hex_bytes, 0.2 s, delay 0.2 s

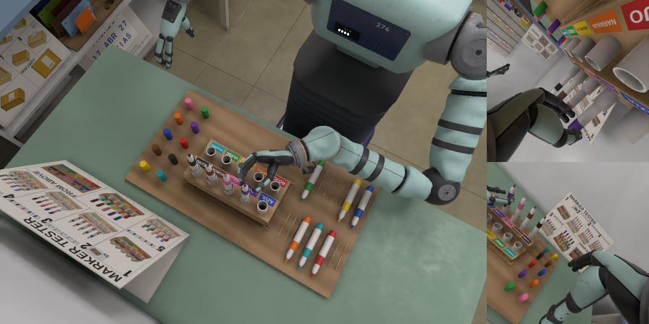R -159 666 520, 0 100 0, -54 0 -84, 81, tips 13 -10 103, 18 89 104, 3 90 105. L 2 771 222, -54 3 -84, 84 3 -54, 21, tips 11 -23 105, 18 -56 106, 3 -57 105. Base. Camera 922, -2 94 34, 100 2 0

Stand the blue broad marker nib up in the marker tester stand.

80080080080080080000080080080080080080080080080081F9007417839897B5AC0800800800800800800800800800800800800
